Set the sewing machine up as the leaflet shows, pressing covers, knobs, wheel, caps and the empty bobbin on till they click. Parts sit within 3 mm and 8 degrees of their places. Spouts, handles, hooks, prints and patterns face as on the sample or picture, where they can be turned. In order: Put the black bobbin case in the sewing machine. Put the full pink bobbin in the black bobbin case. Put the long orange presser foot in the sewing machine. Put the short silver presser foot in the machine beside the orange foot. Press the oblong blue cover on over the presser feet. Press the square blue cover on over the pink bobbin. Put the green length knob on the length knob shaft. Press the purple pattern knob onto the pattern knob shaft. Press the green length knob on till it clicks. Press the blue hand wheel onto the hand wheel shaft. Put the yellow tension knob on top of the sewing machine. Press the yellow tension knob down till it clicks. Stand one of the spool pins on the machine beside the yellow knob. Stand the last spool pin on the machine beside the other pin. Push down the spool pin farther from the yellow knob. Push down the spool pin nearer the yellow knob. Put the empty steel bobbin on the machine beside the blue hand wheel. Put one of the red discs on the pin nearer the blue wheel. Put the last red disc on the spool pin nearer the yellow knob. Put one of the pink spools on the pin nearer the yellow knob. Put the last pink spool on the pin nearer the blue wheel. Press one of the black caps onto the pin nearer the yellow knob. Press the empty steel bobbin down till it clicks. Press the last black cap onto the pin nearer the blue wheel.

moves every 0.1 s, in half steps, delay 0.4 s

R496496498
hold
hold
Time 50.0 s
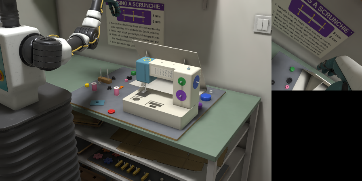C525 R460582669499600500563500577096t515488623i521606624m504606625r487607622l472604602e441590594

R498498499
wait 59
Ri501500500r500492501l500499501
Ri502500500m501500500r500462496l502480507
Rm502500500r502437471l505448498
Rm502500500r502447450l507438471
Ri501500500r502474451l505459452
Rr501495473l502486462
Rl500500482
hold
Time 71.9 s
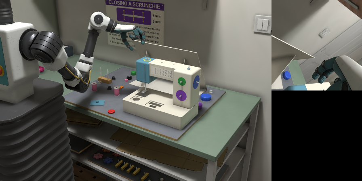C525 R497608624547588489587457524046t515516624i524577625m506577625r490540566l479539559e423643598

hold
hold
hold
hold
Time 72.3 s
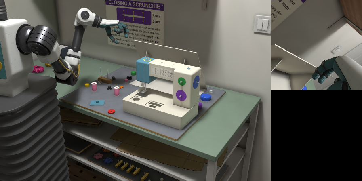C525 R478608651549587493583456534046t515516624i524577625m506577625r490540566l479539559e412643612

hold
hold
hold
hold
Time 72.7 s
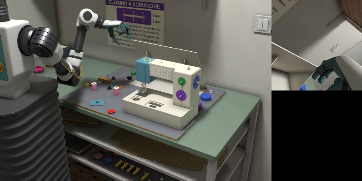C525 R482608647548587494584456533046t515516624i524577625m506577625r490540566l479539559e412643612

hold
hold
hold
hold
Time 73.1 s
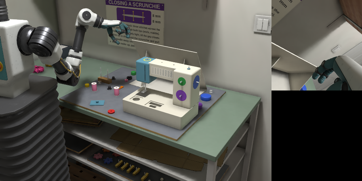C525 R481608648548587493584456533046t515516624i524577625m506577625r490540566l479539559e412643612

hold
hold
hold
hold
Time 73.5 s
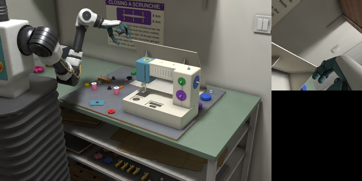C525 R481608648548587493584456533046t515516624i524577625m506577625r490540566l479539559e412643612

hold
hold
R498500499
R498514499e504516500
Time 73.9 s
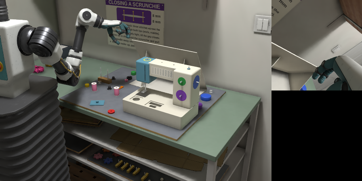C525 R481608648548587493584456533046t515516624i524577625m506577625r490540566l479539559e412643612

R498532499e504536502
R498550499e501554503
R497554501e500558504
R496548498500500500500e501554507
R495534497e504546515
R495514496e508530517
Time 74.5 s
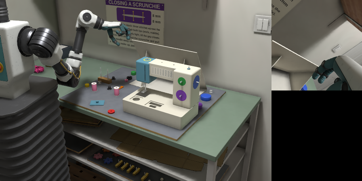C525 R481611648548587493584456533046t515516624i524577625m506577625r490540566l479539559e412646612

hold
hold
hold
hold
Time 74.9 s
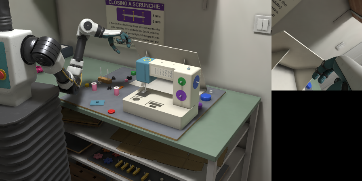C525 R481621648548587493584457533046t515516624i524577625m506577625r490540566l479539559e412656613

hold
hold
hold
hold
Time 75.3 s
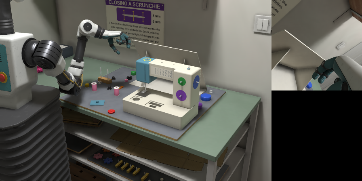C525 R481621648548587493584456533046t515516624i524577625m506577625r490540566l479539559e412657615

R497510516500500504500
R495528535500500509500
R495550562501500516500
R494564579501502521500
